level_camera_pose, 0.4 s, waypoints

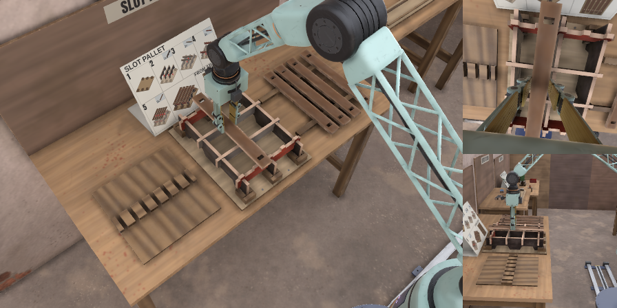R -10 1209 964, 1 100 1, 78 -1 63, 44. Base. Camera 2171, 0 83 56, 100 -1 0
R497802491501600501578499563044 B500500500

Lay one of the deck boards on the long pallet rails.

R482805478500600500577500564034
